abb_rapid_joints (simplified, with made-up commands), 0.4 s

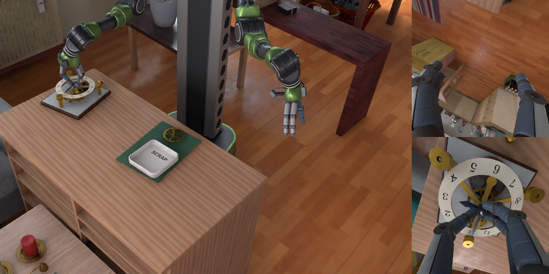R joints 1 7 88 -35 -79 -113, 537 -290 889, -1 2 -100, -39 92 3, 7, tips 0 -13 146, 12 12 147, -12 12 147. L joints 41 35 73 -29 -110 -44, 532 686 1057, 33 34 -88, -94 6 -33, 126, tips 0 75 145, 12 -74 147, -12 -74 147. Torso joints 746. Base. Camera 1766 919 2073, -68 -31 -67, -46 89 4
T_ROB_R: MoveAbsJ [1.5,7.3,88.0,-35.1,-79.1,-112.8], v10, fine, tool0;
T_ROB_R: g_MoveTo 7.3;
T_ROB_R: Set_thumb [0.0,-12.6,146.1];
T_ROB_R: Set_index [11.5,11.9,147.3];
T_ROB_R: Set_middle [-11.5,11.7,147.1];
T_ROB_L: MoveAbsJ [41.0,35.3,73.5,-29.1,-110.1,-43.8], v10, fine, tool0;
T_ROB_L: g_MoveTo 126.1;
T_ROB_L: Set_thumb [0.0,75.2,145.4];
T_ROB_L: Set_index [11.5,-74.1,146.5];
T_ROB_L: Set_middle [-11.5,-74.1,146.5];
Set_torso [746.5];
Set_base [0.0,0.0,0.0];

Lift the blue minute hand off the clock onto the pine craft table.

T_ROB_R: g_MoveTo 0.0;
T_ROB_R: Set_thumb [0.0,-2.6,141.6];
T_ROB_R: Set_index [11.5,5.2,144.3];
T_ROB_R: Set_middle [-11.5,4.7,143.7];
